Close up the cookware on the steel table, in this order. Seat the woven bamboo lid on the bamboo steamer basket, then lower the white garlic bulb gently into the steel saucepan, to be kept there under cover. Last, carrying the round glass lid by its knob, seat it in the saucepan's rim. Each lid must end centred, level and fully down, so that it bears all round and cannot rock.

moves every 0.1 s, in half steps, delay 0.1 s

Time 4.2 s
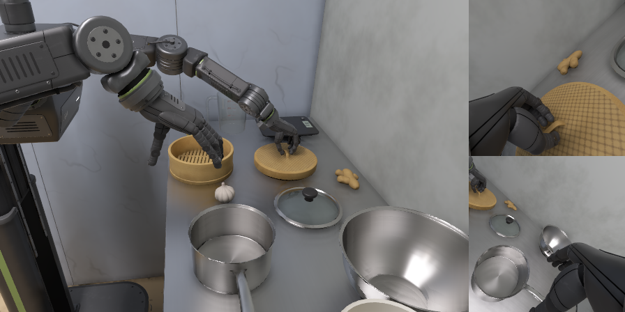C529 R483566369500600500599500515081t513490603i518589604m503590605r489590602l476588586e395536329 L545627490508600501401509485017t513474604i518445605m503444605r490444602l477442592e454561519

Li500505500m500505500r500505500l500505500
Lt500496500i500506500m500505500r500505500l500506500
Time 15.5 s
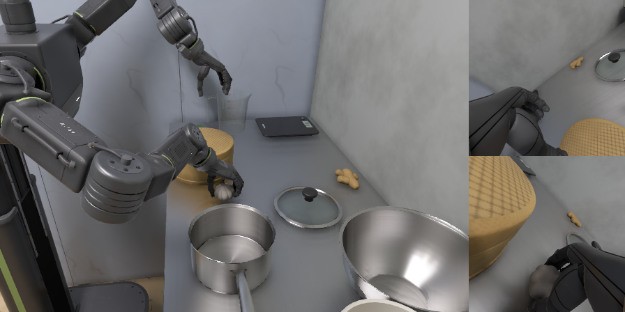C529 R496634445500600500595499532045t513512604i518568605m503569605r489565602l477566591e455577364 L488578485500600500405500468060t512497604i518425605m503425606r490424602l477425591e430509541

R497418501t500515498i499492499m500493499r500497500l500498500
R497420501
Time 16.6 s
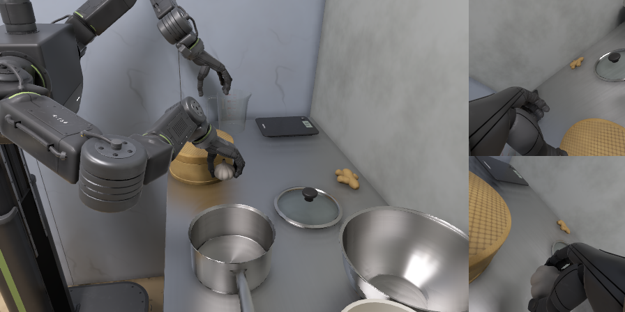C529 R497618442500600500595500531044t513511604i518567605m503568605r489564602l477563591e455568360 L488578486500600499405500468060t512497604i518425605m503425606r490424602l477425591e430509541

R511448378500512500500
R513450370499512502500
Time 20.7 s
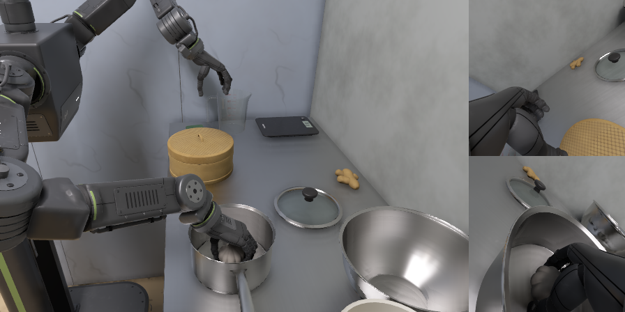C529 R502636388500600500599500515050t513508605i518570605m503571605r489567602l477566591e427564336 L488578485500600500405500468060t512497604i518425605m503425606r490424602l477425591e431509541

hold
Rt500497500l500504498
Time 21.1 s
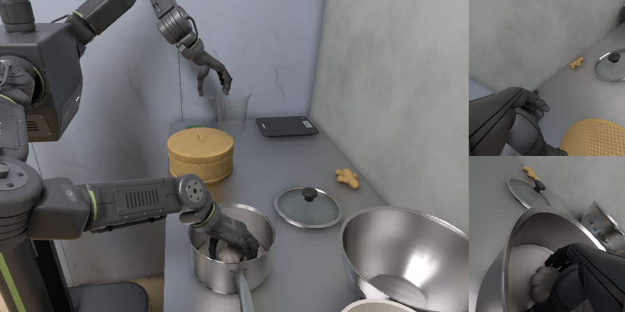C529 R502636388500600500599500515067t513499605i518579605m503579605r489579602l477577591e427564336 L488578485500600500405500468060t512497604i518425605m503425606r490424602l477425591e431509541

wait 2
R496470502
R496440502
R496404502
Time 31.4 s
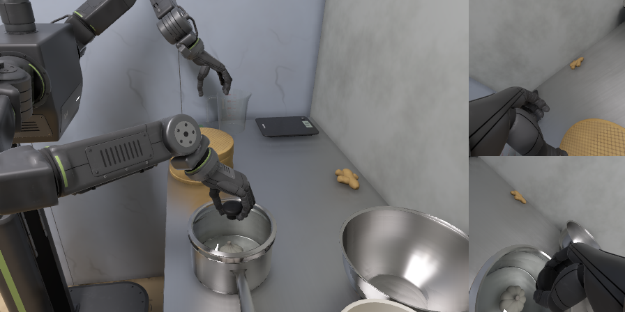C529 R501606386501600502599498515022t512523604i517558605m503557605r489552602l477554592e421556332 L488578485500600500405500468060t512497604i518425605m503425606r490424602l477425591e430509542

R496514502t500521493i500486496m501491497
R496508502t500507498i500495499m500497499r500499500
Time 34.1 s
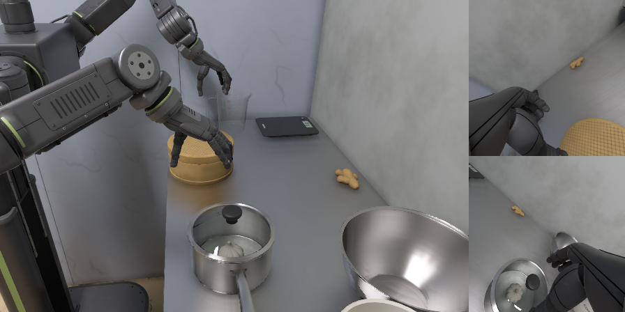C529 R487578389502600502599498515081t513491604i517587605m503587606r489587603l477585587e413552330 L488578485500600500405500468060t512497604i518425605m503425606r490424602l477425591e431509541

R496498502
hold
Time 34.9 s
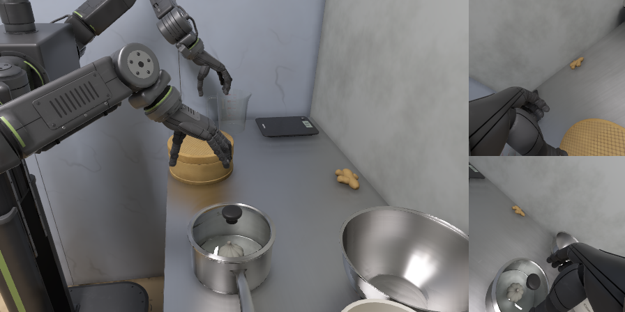C529 R486578389501600502599498515081t513491604i517587605m503587606r489587603l477585587e413551330 L488578485500600500405500468060t512497604i518425605m503425606r490424602l477425591e431509541

hold
hold
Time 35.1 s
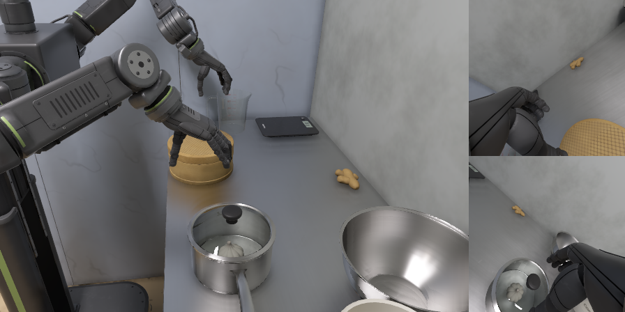C529 R486578389501600502599498515081t513491604i517587605m503587606r489587603l477585587e413552330 L488578485500600500405500468060t512497604i518425605m503425606r490424602l477425591e431509541

hold
hold
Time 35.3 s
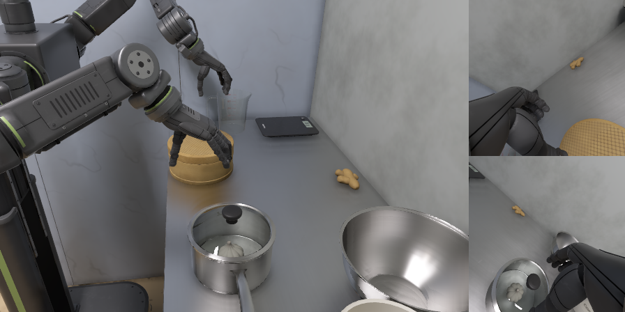C529 R486578389501600502599498515081t513491604i517587605m503587606r489587603l477585587e413551330 L488578485500600500405500468060t512497604i518425605m503425606r490424602l477425591e431509541

done
